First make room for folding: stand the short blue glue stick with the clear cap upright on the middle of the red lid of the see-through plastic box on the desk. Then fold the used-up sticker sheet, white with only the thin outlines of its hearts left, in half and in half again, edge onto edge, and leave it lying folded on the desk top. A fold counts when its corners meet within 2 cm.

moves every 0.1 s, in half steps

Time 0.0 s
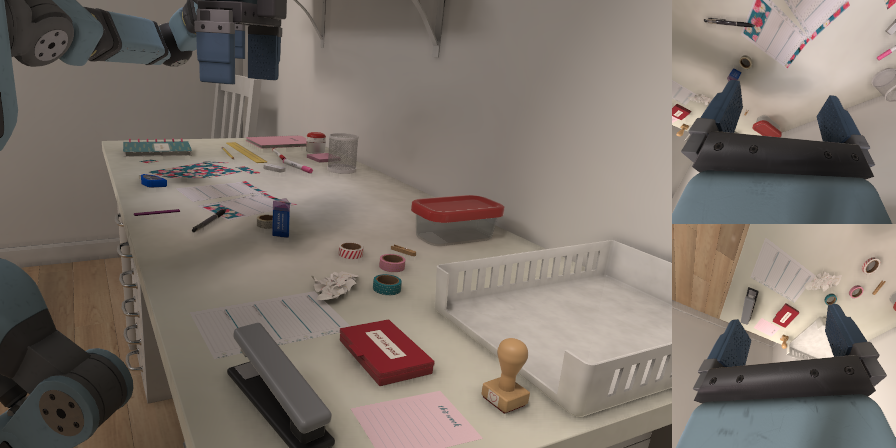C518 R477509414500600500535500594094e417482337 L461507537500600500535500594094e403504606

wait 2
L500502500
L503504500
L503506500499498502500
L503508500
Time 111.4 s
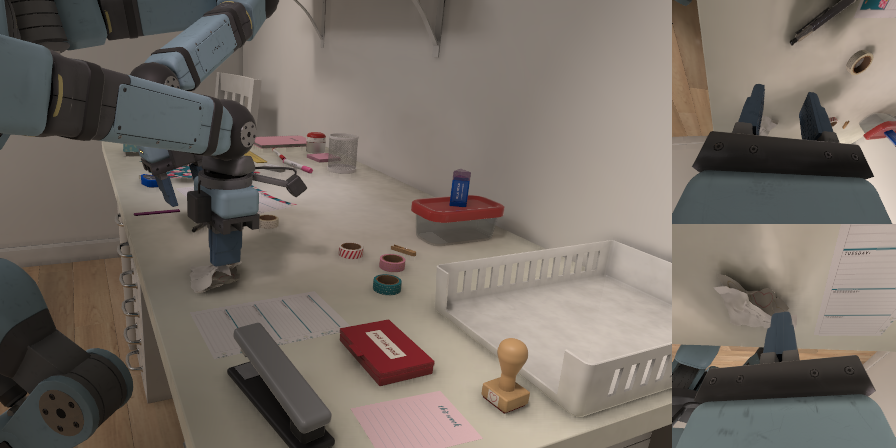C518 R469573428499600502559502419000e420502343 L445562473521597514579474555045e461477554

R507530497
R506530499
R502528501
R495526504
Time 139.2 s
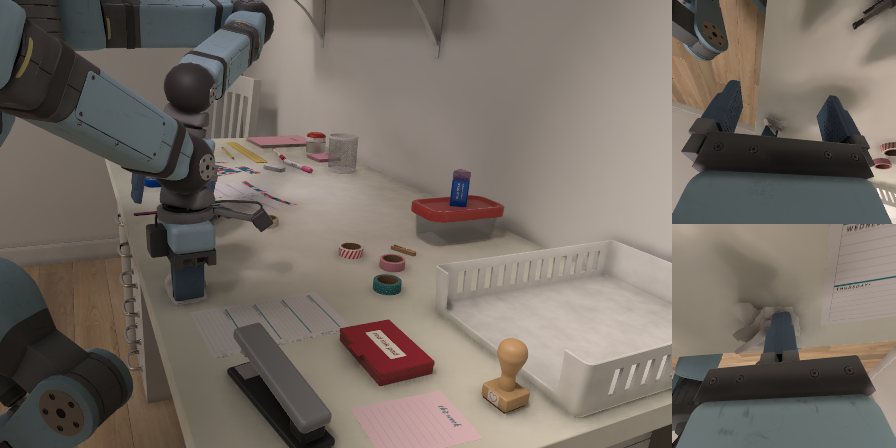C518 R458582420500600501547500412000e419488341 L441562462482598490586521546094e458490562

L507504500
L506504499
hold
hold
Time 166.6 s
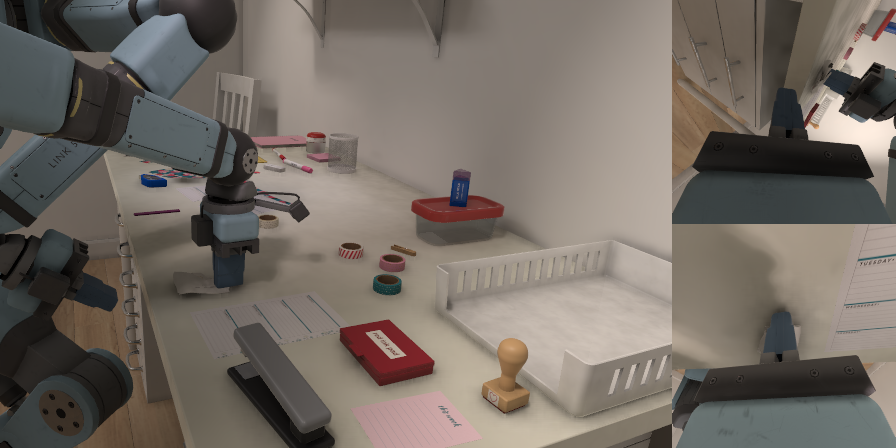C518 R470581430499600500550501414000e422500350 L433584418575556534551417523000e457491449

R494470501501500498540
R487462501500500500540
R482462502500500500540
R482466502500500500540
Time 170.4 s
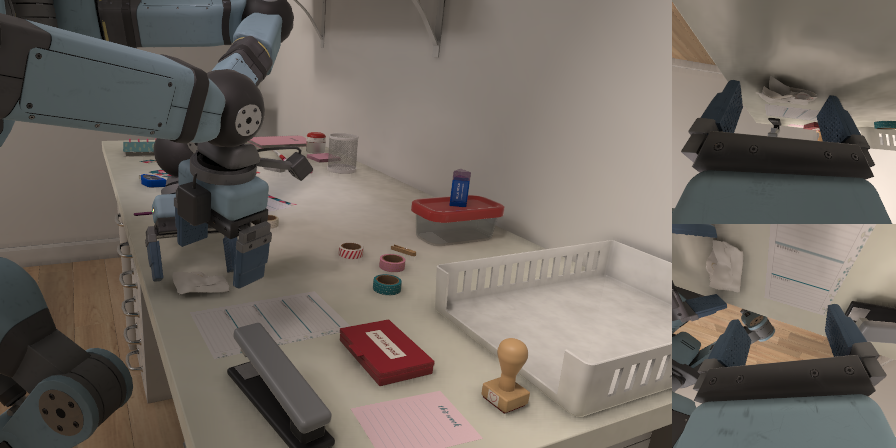C518 R472560401491598519575519437094e410495320 L458578430521587455591500542094e470488535

R499502512497514500495 L492478501510498493500
R497504522494528501490 L483456500522494483490
R494502525494534501500 L476458495525492478500
R495504524494536501495 L474472492525492478475
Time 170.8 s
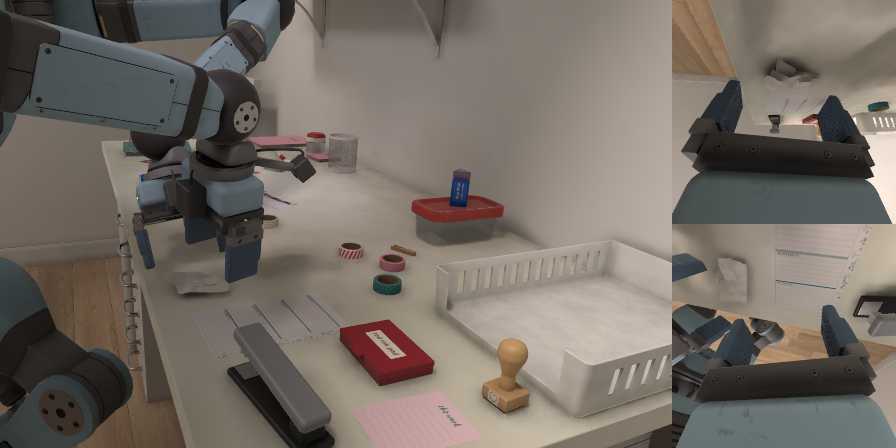C518 R472560404493598518565518426084e411493322 L456572430529589464589488544094e471482527

R495506524492534501500 L473486490525492478500e506470409
R494504525492534501494 L469492488525492478483
R494502525494534501500 L468494487525492478500
R495504524494534501495 L468494487525492478485
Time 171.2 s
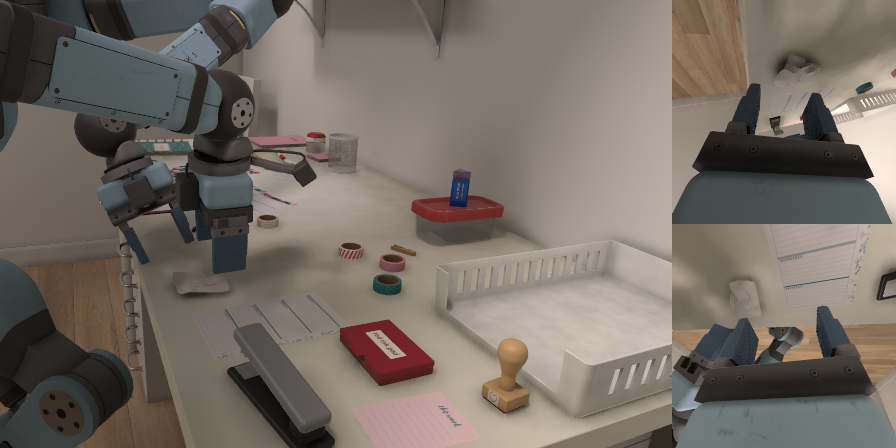C518 R471561410497599514543514411073e413492327 L449569428546587483583465545054e472477506

R492510526494532501500 L469496488525492478500
R492508526493532500490 L469498488524492480485
R489508526493534500500 L468498487524492480500e481496399
R486512530494532501483 L469500488525492478490e475500397
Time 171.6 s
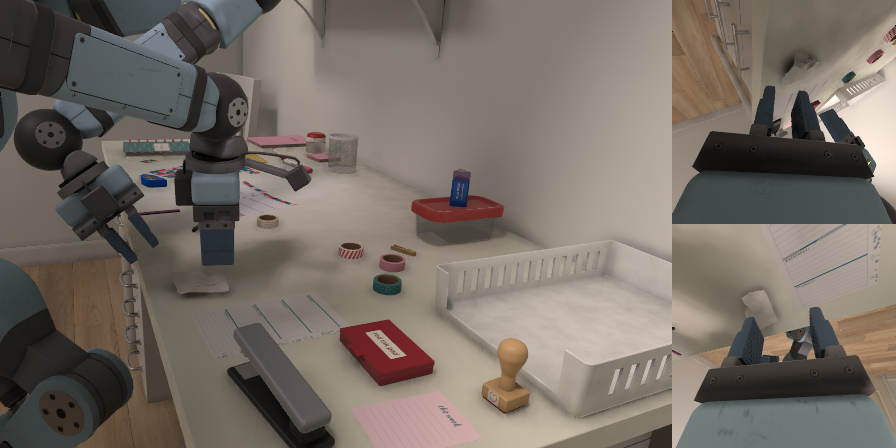C518 R469563416500600509515509401058e416490332 L441568425561579505571442540024e469475483

R484518530494530501500 L472510488525492478500e471512399
R480520532494530501484 L475522487524492480495e471524406
R476522534494530501500 L475532487524492480500
R473526535494528501484 L478538487525492478493
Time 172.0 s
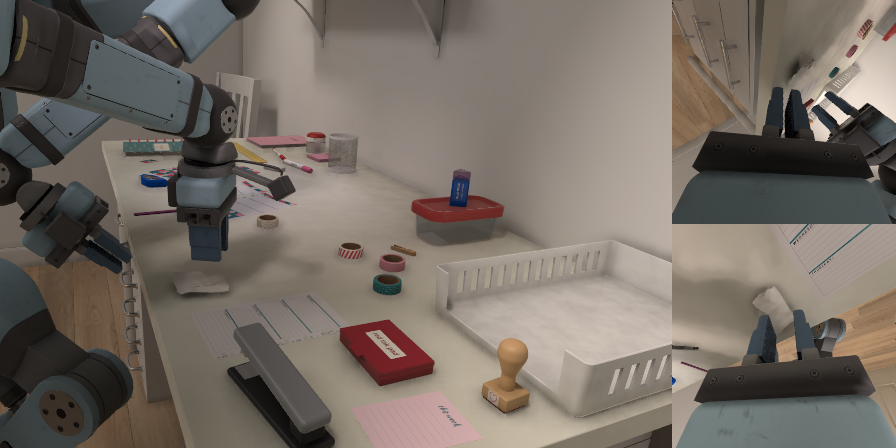C518 R464567423500600504491504400025e418489338 L436572422572565523558425531007e462480462

R473526535494528501500 L479542485525492478500
R475524532494528501500 L480538486523492482500
R485514518497516500500 L487522491512496489500
R494504505
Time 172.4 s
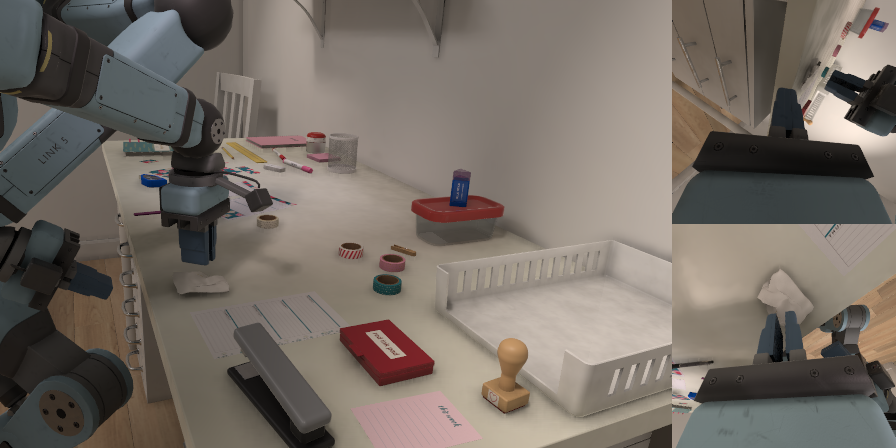C518 R459572430500600501473501404008e420490344 L432580419579550536546414521000e455490448

R500500500500500500500 L500502500500500500500
hold
hold
hold
hold
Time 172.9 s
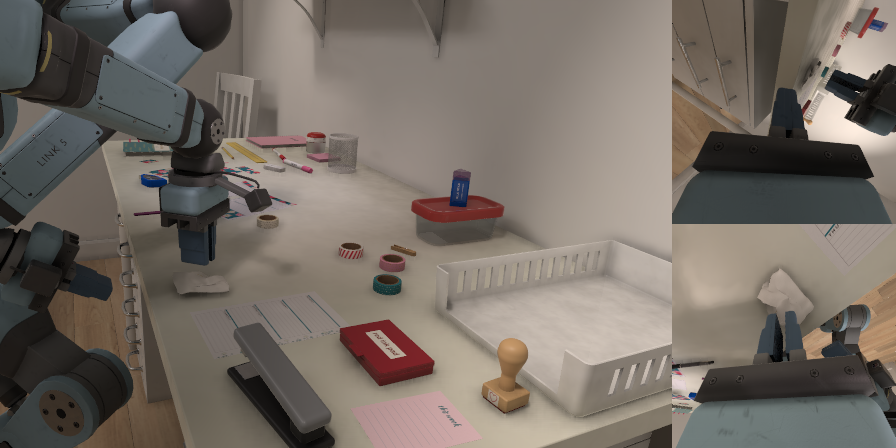C518 R459572430500600501473501404008e420490344 L432580419579550536546414521000e455490447

Re499520492
R499500502e498540486
R500506500e498546486 L500500500
R500526497e495552487
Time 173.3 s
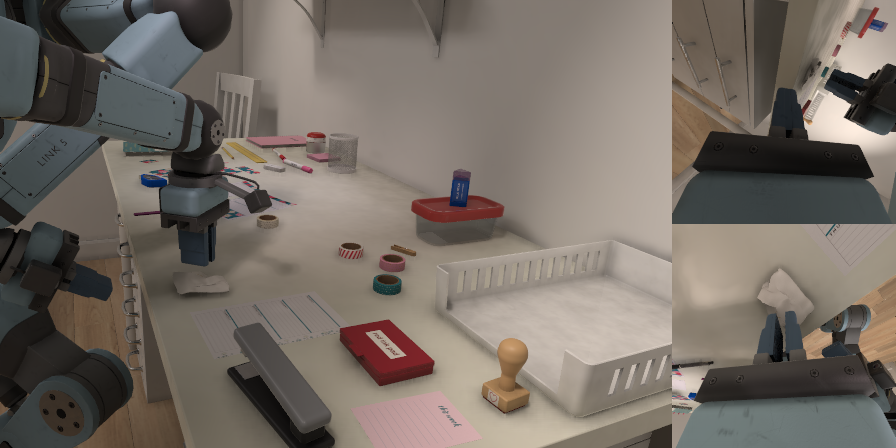C518 R459573430500600501473501404008e420497342 L432580419579550536546414521000e455491448

R499542494e496546492
R498540496
R498530499
R500524500
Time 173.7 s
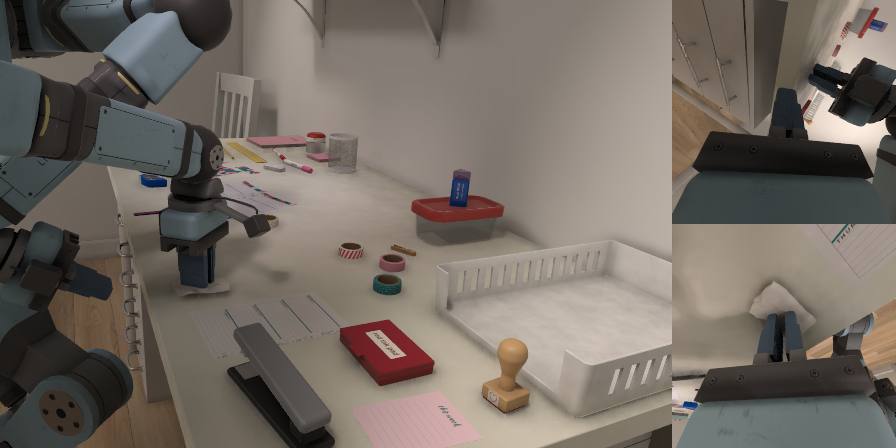C518 R459581429500600501473501404008e419505342 L432580419579550536546414521000e455490447

R500520500
R500514500
R497514500500498500500
R491512499500486500500
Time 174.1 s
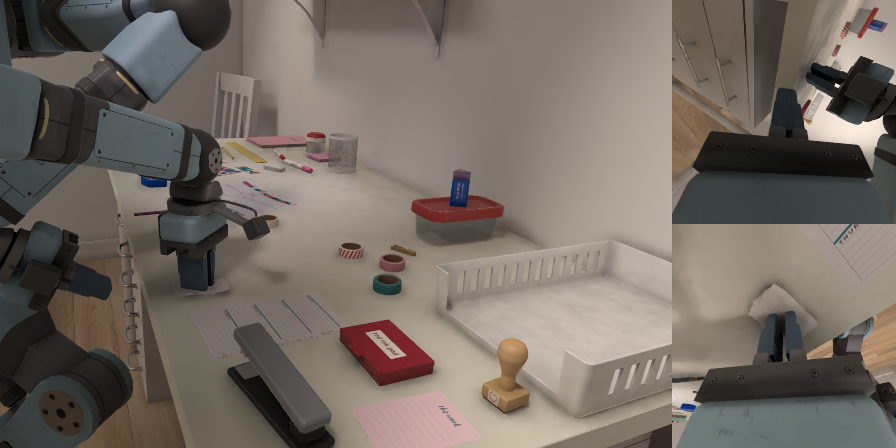C518 R459582429501600501474501403008e419505342 L431580419579550536545414521000e455490447

R485512497500476503500
R479514495500470503500
R476514495499468502500
R477512494499470502500
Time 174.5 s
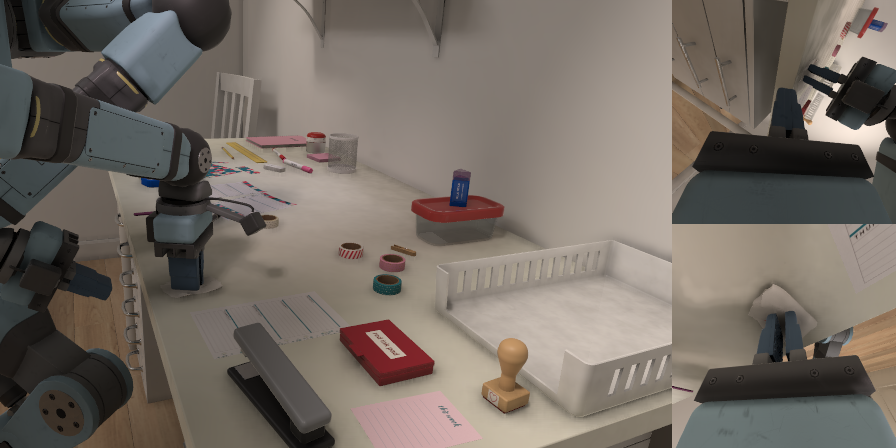C518 R455582428501600500497500400008e419505340 L431580419579550536545414521000e455490447

R477512494500470503500
R477514494500470503500
R479514495500468503500
R479512495499468502500
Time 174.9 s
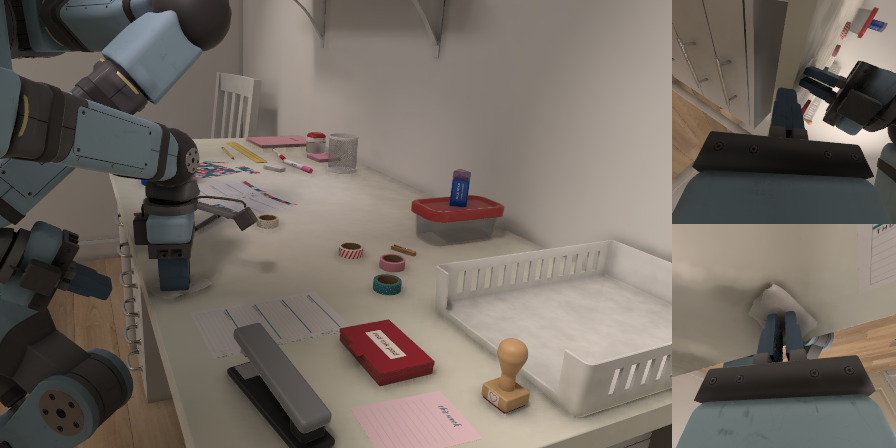C518 R451582427501600501521501402008e418504338 L431580419579550536545414521000e455490447

R477512494499470502500
R477512494500470503500
R479512495500472503500
R488512496500484503500
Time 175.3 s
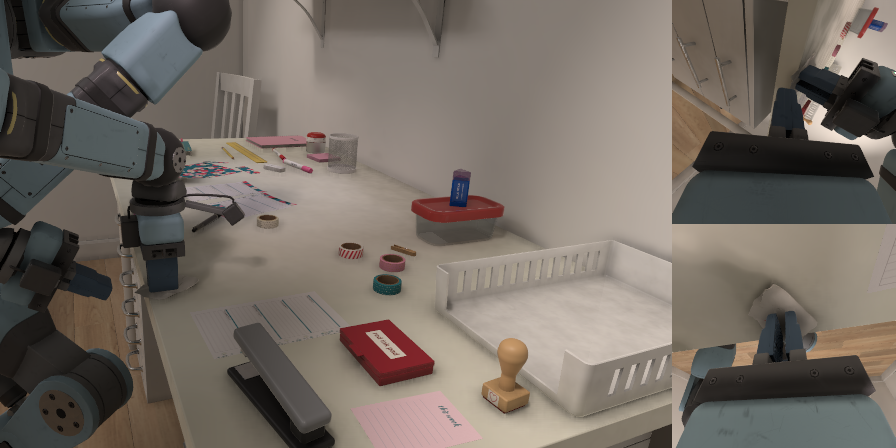C518 R447582427501600501540500408008e417503336 L431580419579550536545414521000e455490447

R494512498
hold
hold
L514502508e500488503
L526502516e497470500
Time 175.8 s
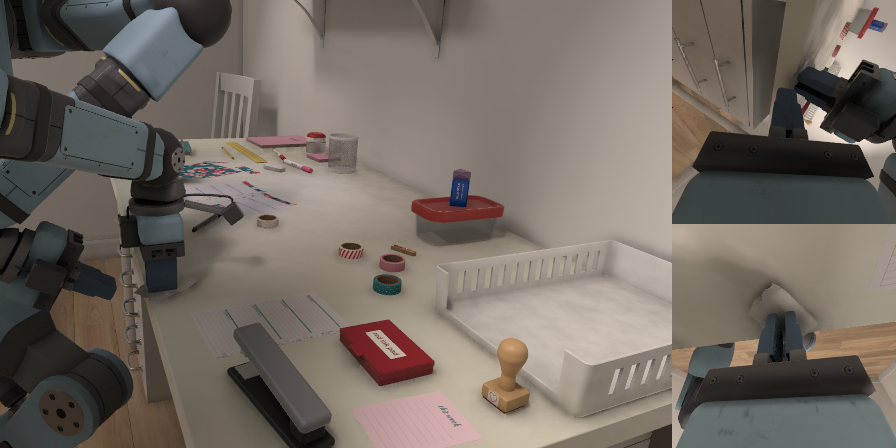C518 R447582427501600501541501409008e417503336 L434580421579550536545414521000e455489448

L530502516e494462498
L528502515e487458491
L521506512e489472492
L514510508e490486490
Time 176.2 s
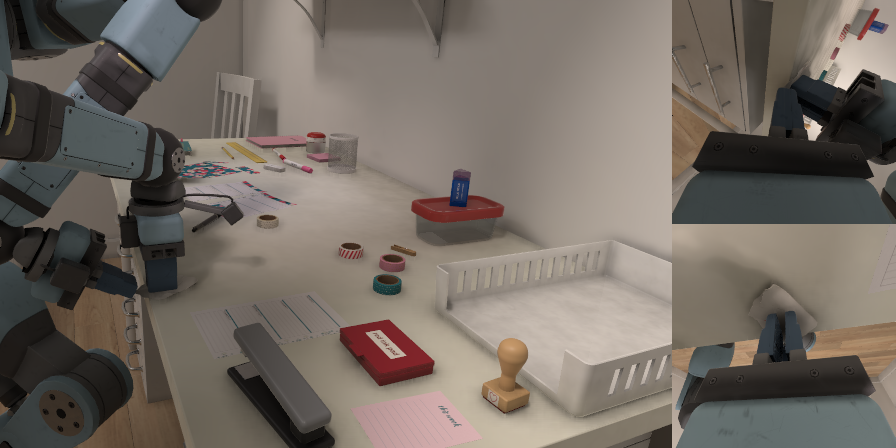C518 R447582427501600501541501409008e417503336 L439581424579550536546414521000e453481446

L509516504e489492488
L506516502e485496482
L503516500e485496482
L504514501e485496482
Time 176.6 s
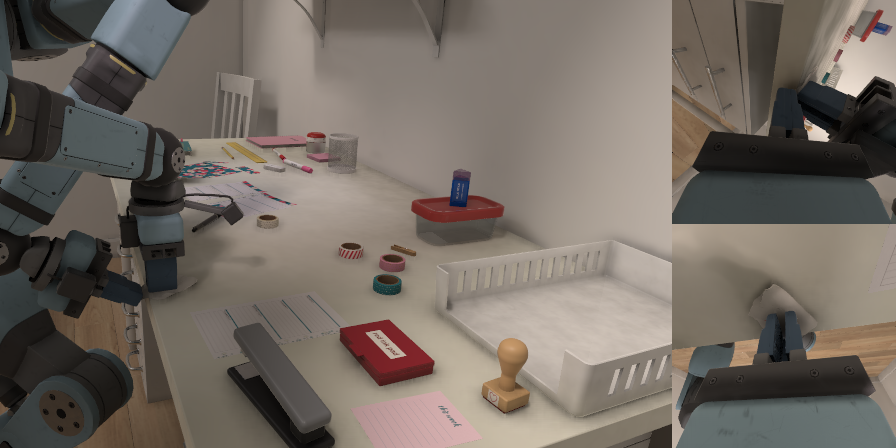C518 R447582427501600501541501409008e417503336 L440584424579550536545413521000e450480443

L504514501e485494482
R498514499 L506514502e486494485
L508510503e488492489
L511506505e486488488
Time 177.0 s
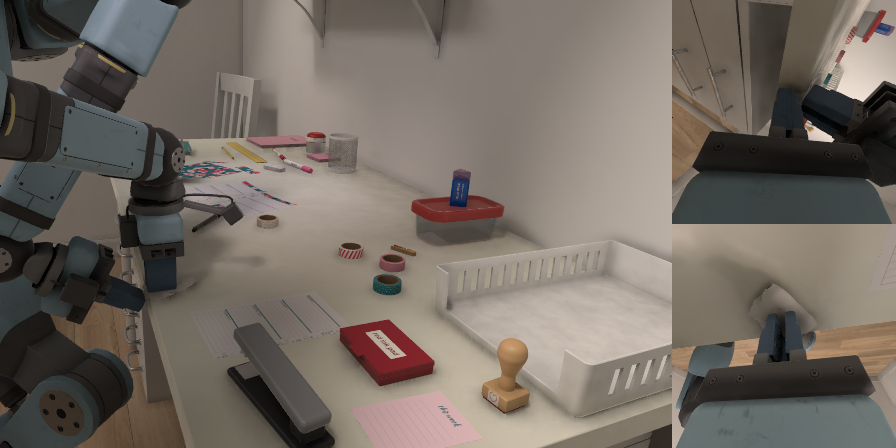C518 R447582426500600501541501409008e417503336 L440586424579550536545413521000e447479439

L509504504
L508502503
L508498503
L508496503
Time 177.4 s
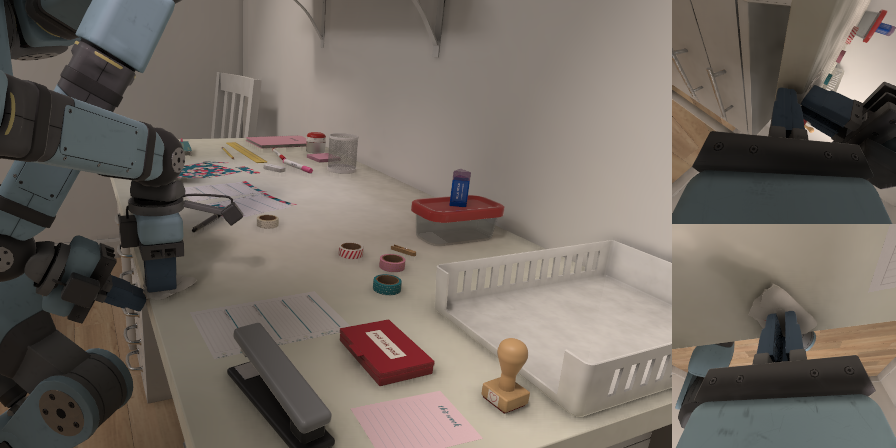C518 R447582426500600501541501409008e417503336 L441586425579551535546414521000e446477438

hold
hold
L509498501
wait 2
L500500497e505508503
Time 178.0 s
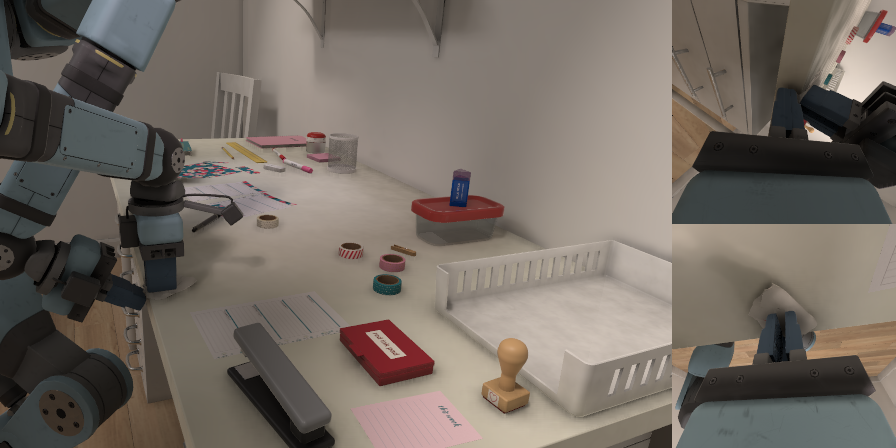C518 R447582426500600501541501409008e417503336 L440586424578551536546414521000e446477439

L490500493e510518507
L480500491e515528510
L472498488e518536513
L469496485e516538512
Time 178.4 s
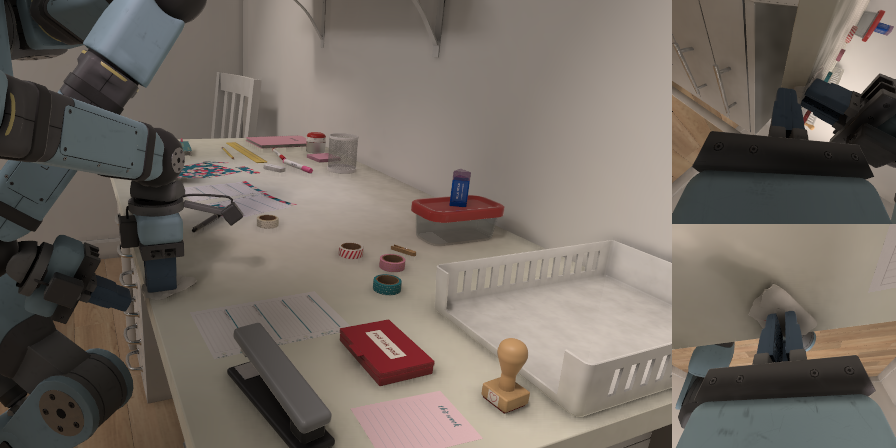C518 R447582426500600501541501409008e417503336 L435585422579550536546414521000e449482441

L472498488e513538509
L484500491e508524506
L495500497
hold
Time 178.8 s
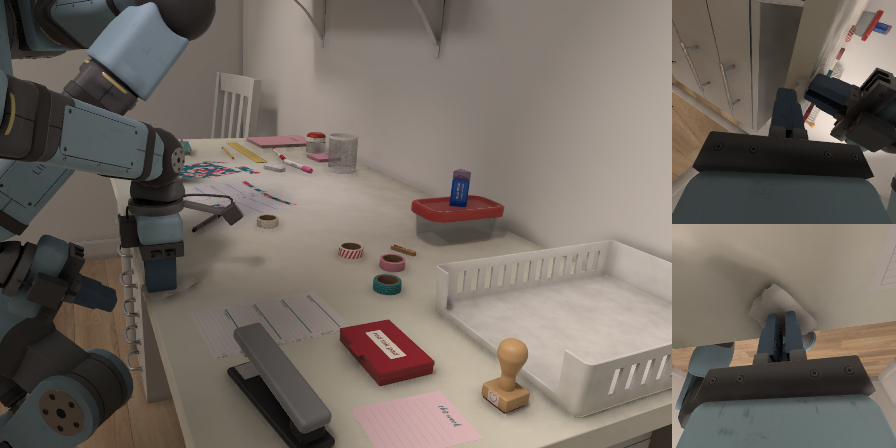C518 R447582426501600501541501409008e417503336 L432585421579550536545414521000e451487442

hold
hold
hold
L502502501
hold
L503502500
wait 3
R500502500 L497494498
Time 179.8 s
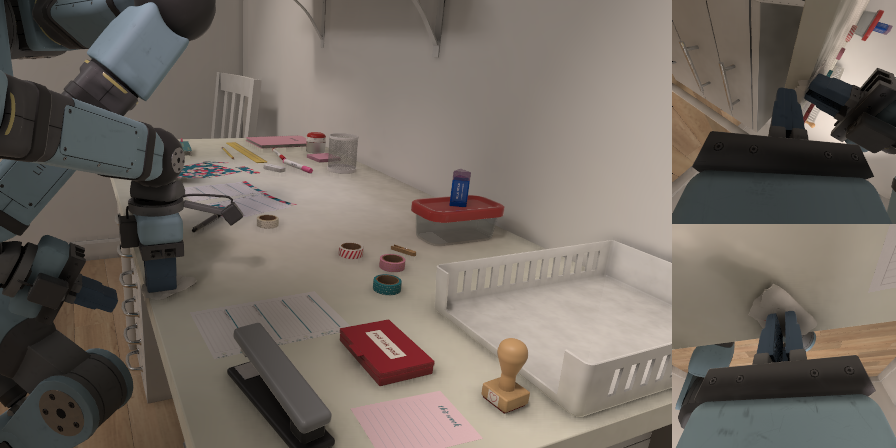C518 R447582426501600501541501409008e417503336 L432585421579550536545414521000e451487442

R503490502 L492488497
R506482502 L489484495
R511478505 L491486496
R522484511 L494492498
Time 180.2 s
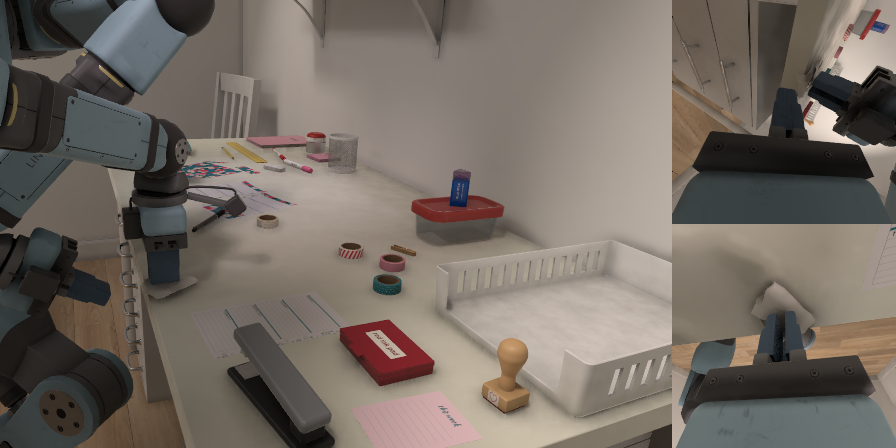C518 R448578427500600501541501409008e418502336 L430582420579550536546414521000e451486442

R535492517
R538500519
R533506519
R520514509
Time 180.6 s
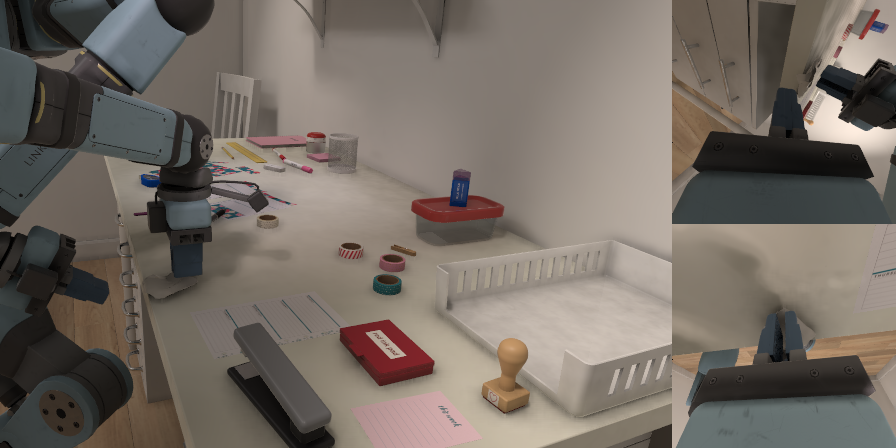C518 R456578431500600501541501409008e419503342 L430582420579550536546414521000e451486442

R508518503
R503522500
R502520501
R500514500
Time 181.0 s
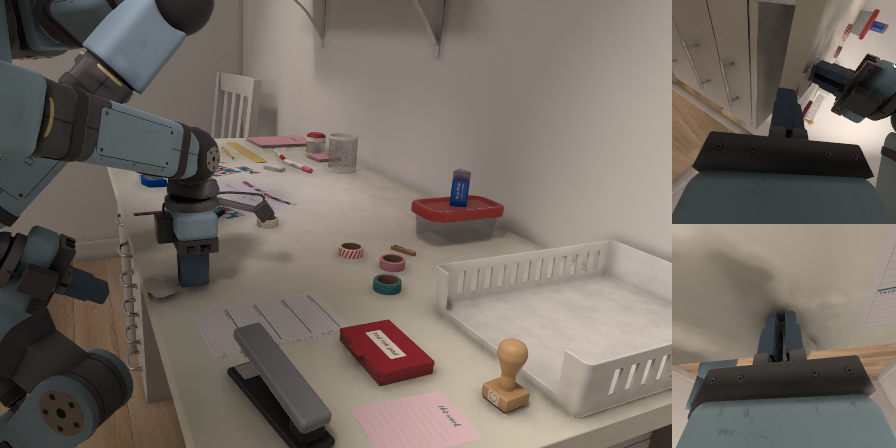C518 R457582432500600501541501409008e420505343 L430582420579550536546414521000e451486442

R500508500
R508508503
R517508507
R522508511
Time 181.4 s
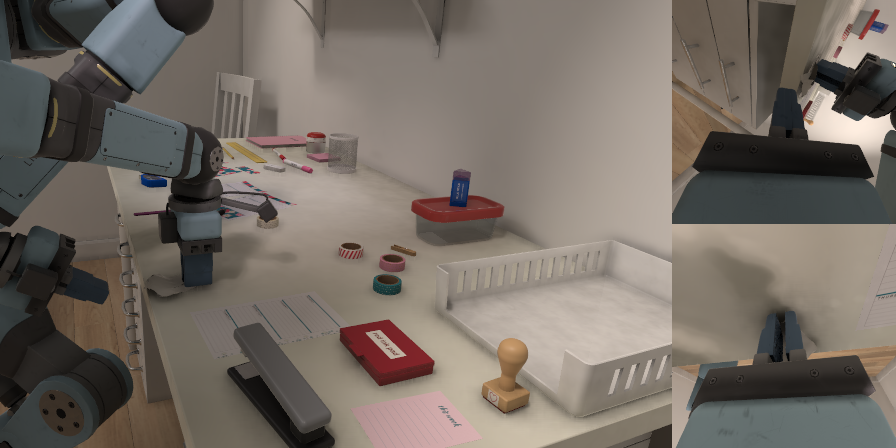C518 R459582432500600501541501409008e420505345 L430582420579550536545414521000e451486442

R522508511
R520508509
R521508508
R523508509
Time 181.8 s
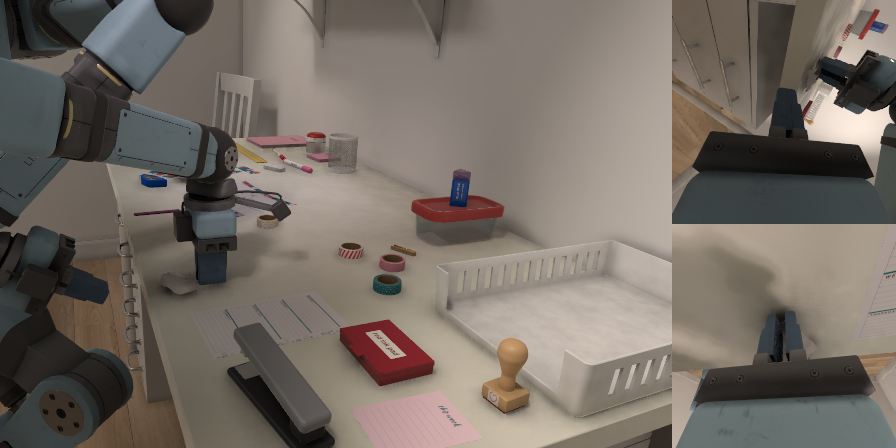C518 R463582434500600501541501409008e421506348 L430582420579550536545414521000e451486442

R522508511
R520508509
R521508508
hold
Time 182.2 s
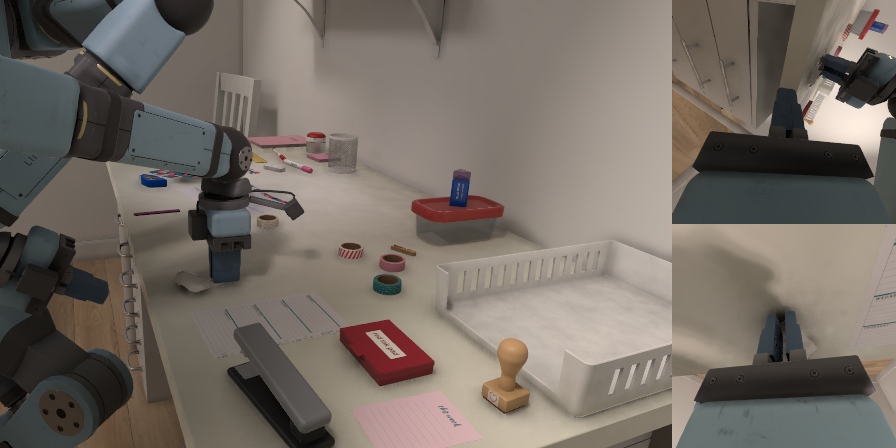C518 R468582436499600501541501409008e422507352 L430582420579550536545414521000e451486442

hold
hold
R502496501
R500482500500498500513
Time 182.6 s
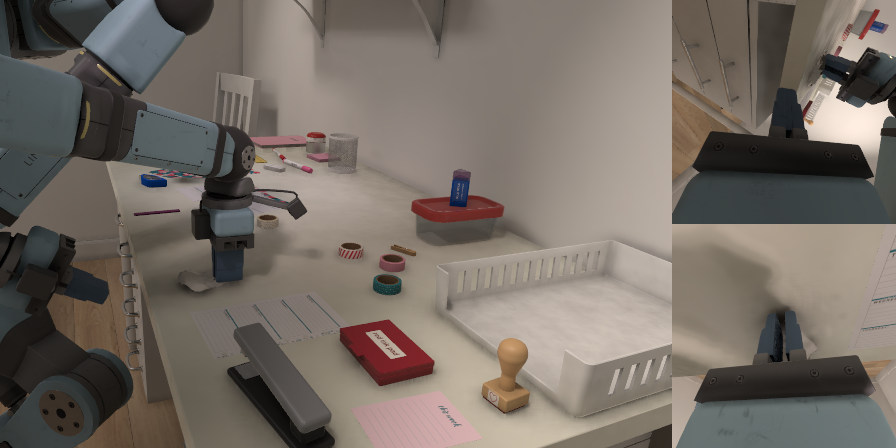C518 R468581437500600501541501409008e422507352 L430582420579550536546414521000e451486442

R497472498
R493466495500500500540
R486464495500502500536
R480464493500500500540e497470480
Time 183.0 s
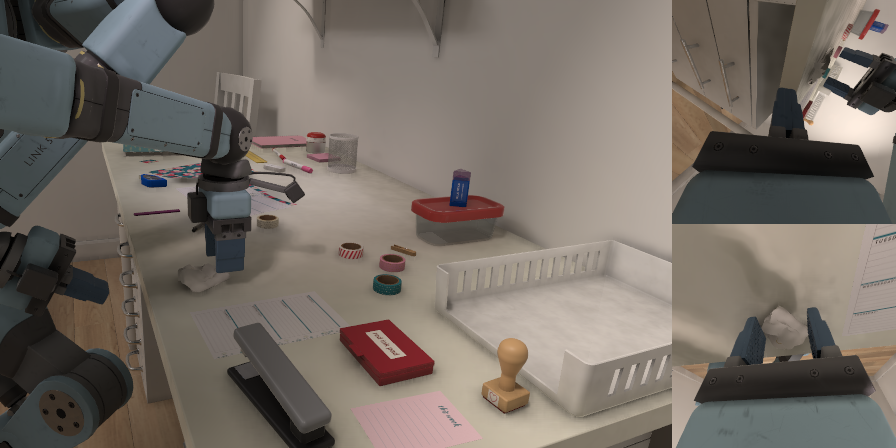C518 R466574436500600501541501409057e422503350 L430582420579550536546414521000e451486442

R478462489500500500537e497466480
R481466489
R489478495
hold
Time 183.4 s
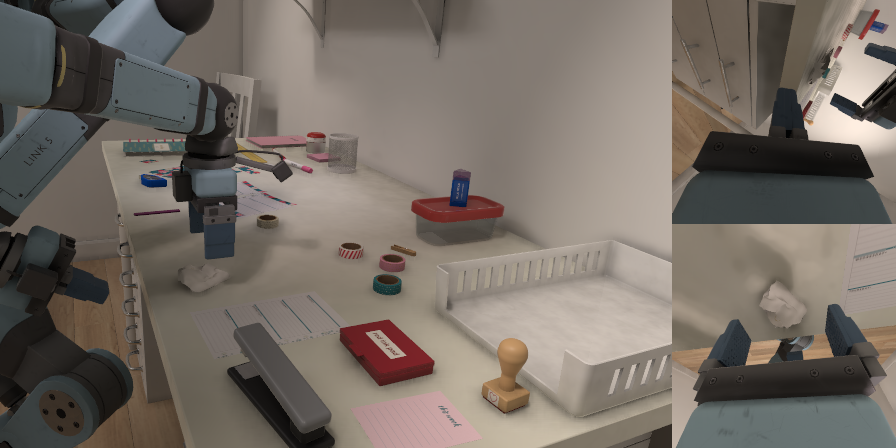C518 R463567434500600501541501409094e421497346 L430582420579550536546414521000e451486442

R500500500
hold
R501498496500498500500 L502498501499500502515
R509484470500486500500 L508486503490504507500
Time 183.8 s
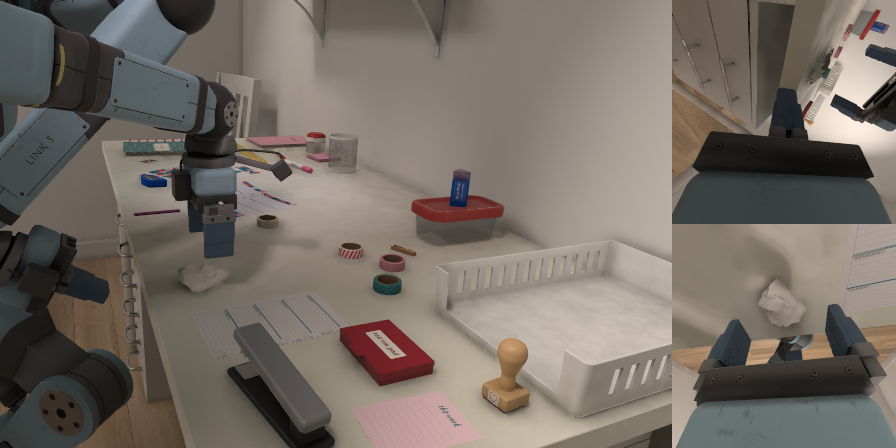C518 R463567433499600501543501410094e421497346 L430581420578552535547415522006e451485442

R516468445500472500500 L511474505477508515530
R519460435500466500500 L513468506472510519500
R517460434500466500500 L514468508472510519515
R516464433500466500500 L514470508473510518500
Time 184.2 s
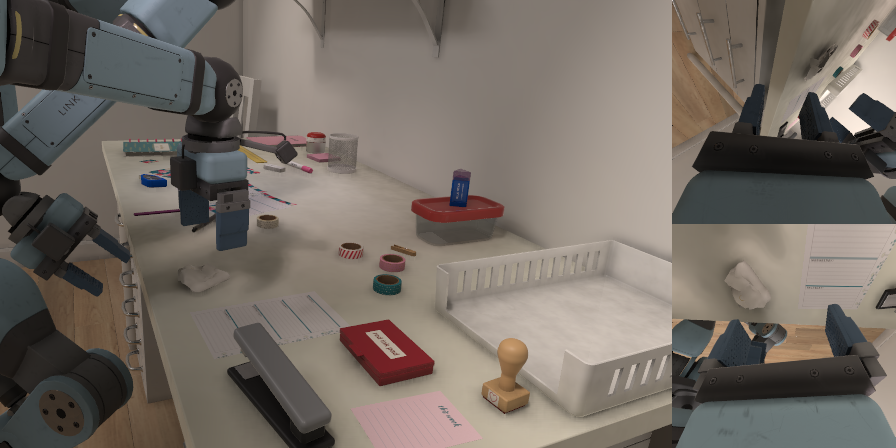C518 R467558418500600501564501424094e417492335 L433574421572568516560428535045e458476456

R515466430500466500500 L514474508473510518511
R512468430500466500500 L519480508472510519500e529470584
R508470433500468500500 L520488509472510519510
R506474433500468500500 L523494509472510519500
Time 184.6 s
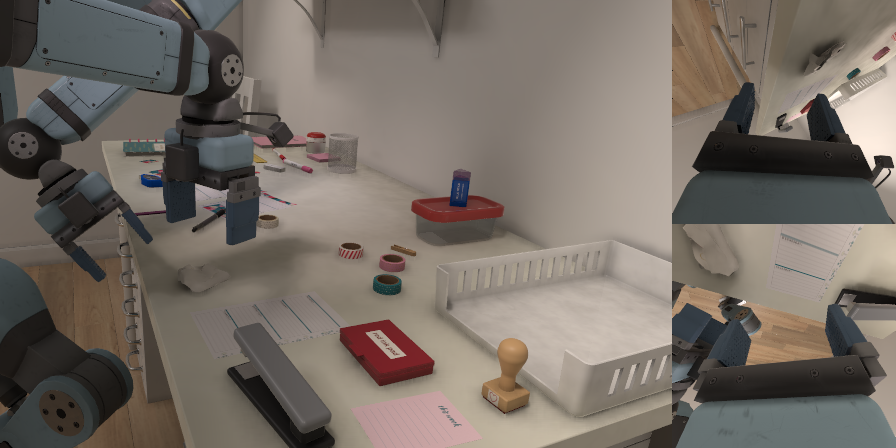C518 R469551403500600501582501443094e412489324 L437570423561579495572446544066e465470474

R507474431500466500500 L526498508472510519511
R507474431497466500500 L526498508472510519500
R504476432497466500500 L525500510473510518510
R504476432500466500500 L525500510473512518500e515528614
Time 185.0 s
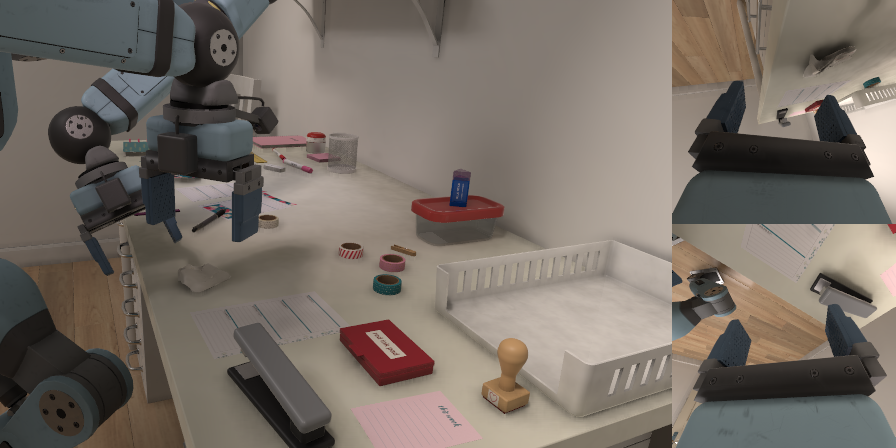C518 R470545388500600500594500466094e406487314 L443570425548583473582467547087e471472498

R505474430500468500500 L525500510472512519507e512544628
R507474431500468500500 L526500511472510519500e502544622
R507476439500468500500 L526504508472510519500
R502486462500480500500 L525510506472510519500
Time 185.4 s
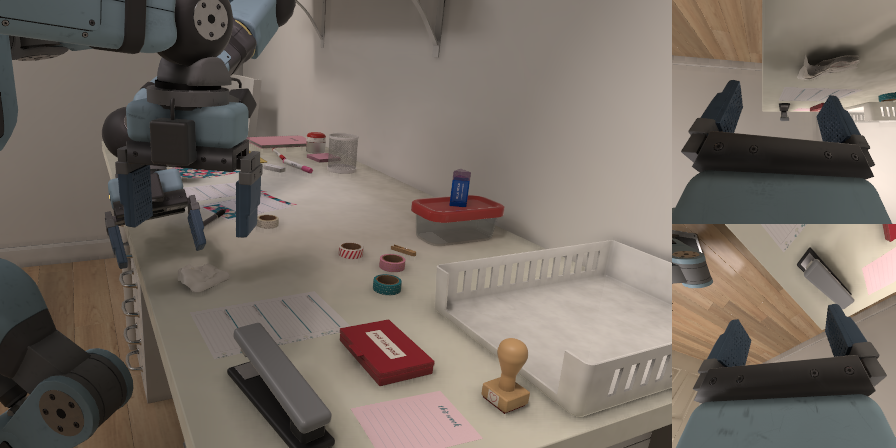C518 R471540374500600500599500490094e399485306 L449571427533581452589490544094e471480524

R499496487 L524512505473510518500
L517508504483506510500
hold
hold
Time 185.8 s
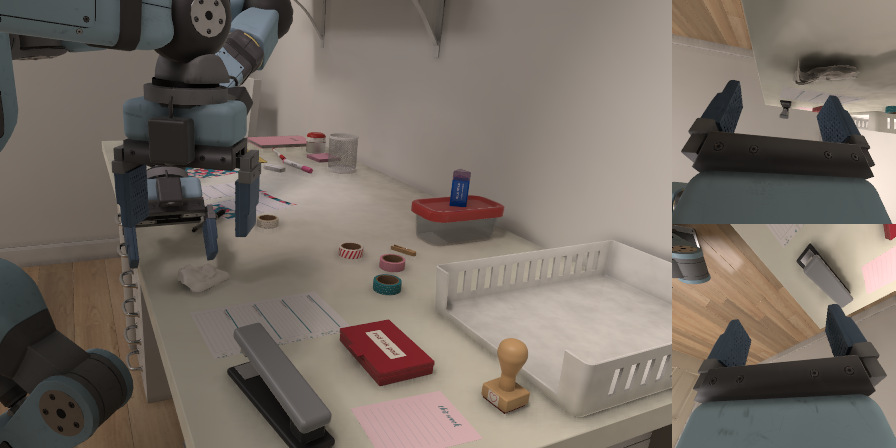C518 R471540373500600500600500490094e398485305 L451572428526578443591500541094e470486535

L498500499
hold
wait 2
L498500499
hold
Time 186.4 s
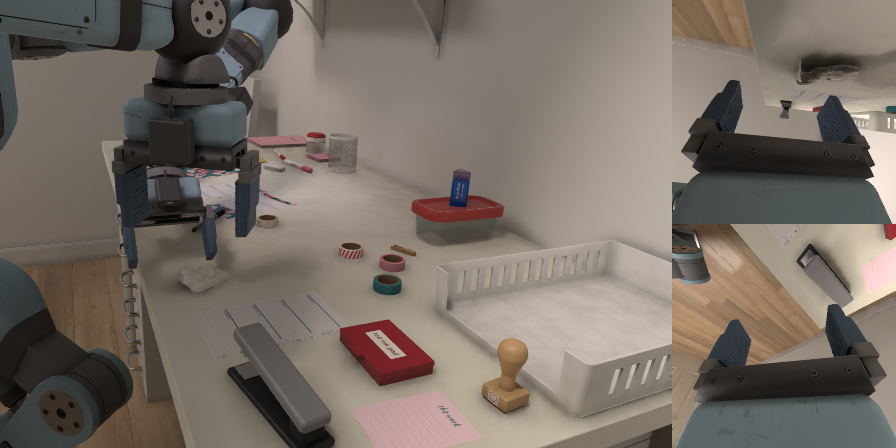C518 R471540373500600500600500490094e398485305 L451572427526578443591500541094e470486535

hold
hold
L499474512511492508500e496470502
L498448523521486515500e489440505
R500500500 L501440530523486516500e484442516
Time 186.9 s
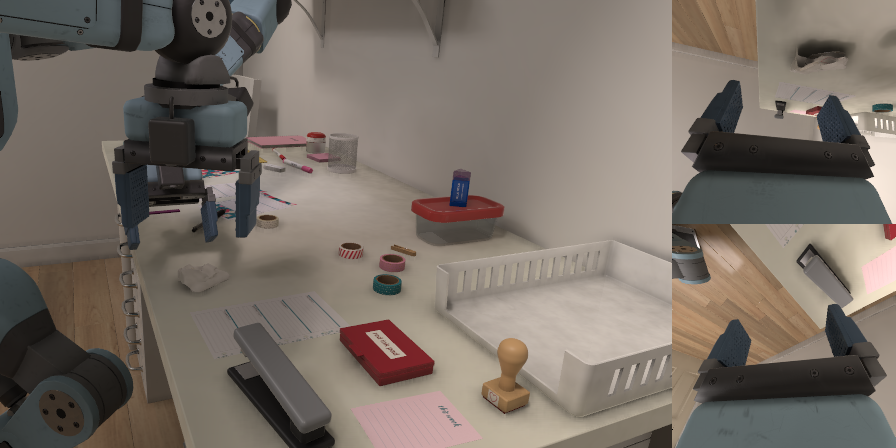C518 R471540373500600500600500490094e398485305 L451565431524585452588502547094e469479536

L508446540525486517500e480446525
L520452558525486517500e471442541
L530456572526486516500e467466560
L536460581526486516500e466492576
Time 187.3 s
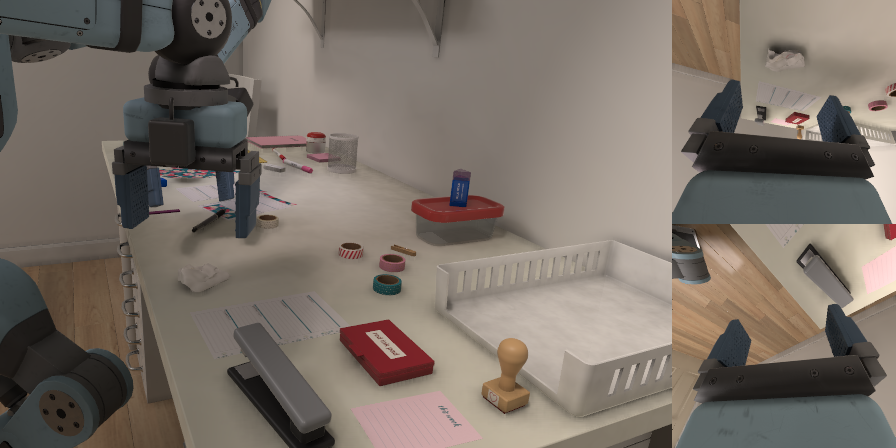C518 R471540373500600500600500490094e398485305 L456554444516595472582503557094e463469546

L539462584525486517500
L540460585525484517500
L539460586525484517500
L539460586526486516500e466502555
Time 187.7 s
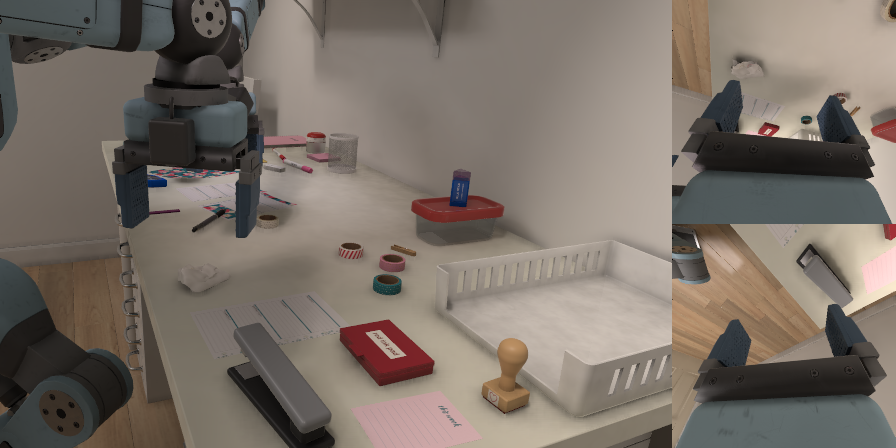C518 R471540373500600500600500490094e398485305 L464545463505599490575502566094e455468561

L536464581526486516500e473512545
L523478551516490512500e485510528
hold
L502500501
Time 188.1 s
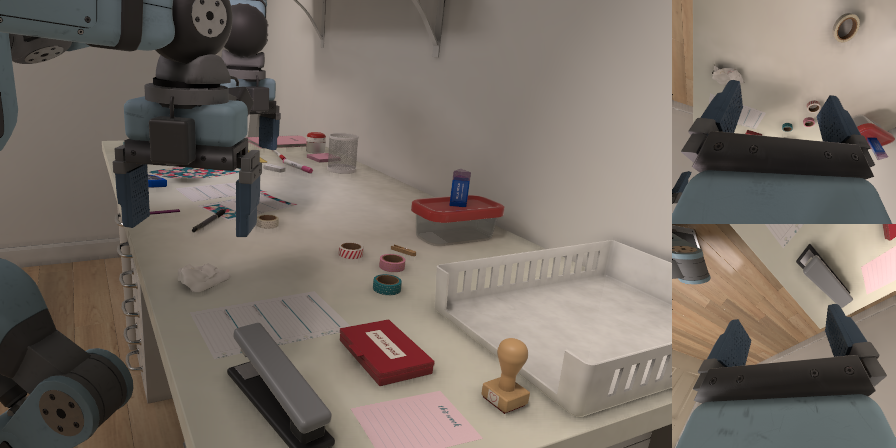C518 R471540373500600500600500490094e398485305 L468541472499600500571501570094e451469567

L500500500501500498500
hold
hold
hold
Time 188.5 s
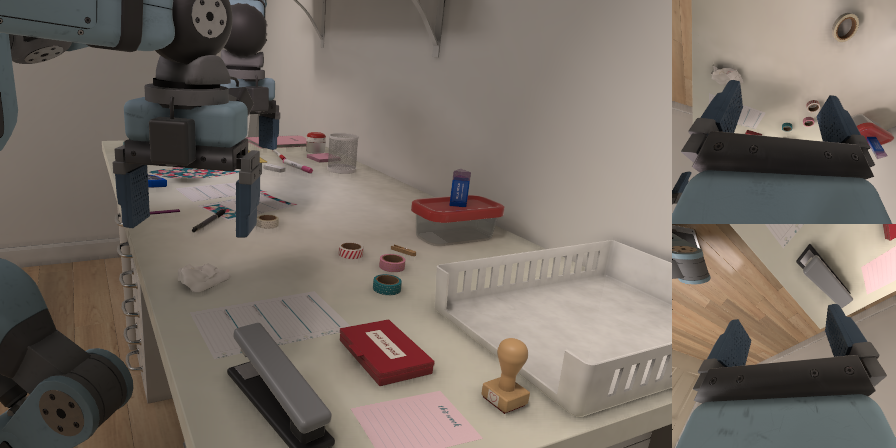C518 R472540373500600500600500490094e398485305 L468541472500600500571500570094e451469567

hold
hold
hold
hold
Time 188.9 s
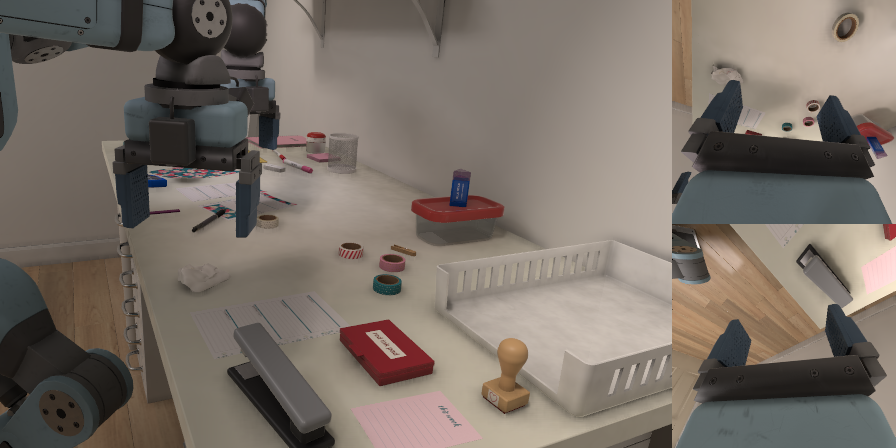C518 R472540373500600500600500490094e398485305 L468541472500600500571500570094e451469567

hold
